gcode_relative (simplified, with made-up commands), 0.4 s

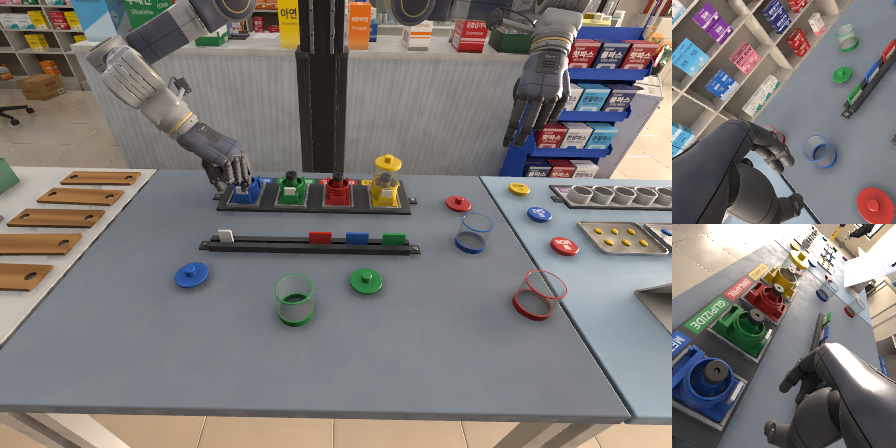R 434 -172 88, -1 0 -100, 3 100 0, 20, tips 15 23 124, 15 71 126, 6 43 74, -10 40 66, -21 39 60. L 425 373 203, 0 0 -100, -93 36 0, 29, tips 15 -25 125, 23 -69 126, 6 -69 125, -10 -40 66, -21 -39 60. Base. Camera 982 36 445, -77 1 -64, 0 100 2

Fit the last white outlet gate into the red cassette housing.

T1 G91 G1 X75.8 Y-2.8 Z-7.9 A0.0 B-0.2 C0.6 S19.9
T2 G91 G1 X0.6 Y0.1 Z-0.3
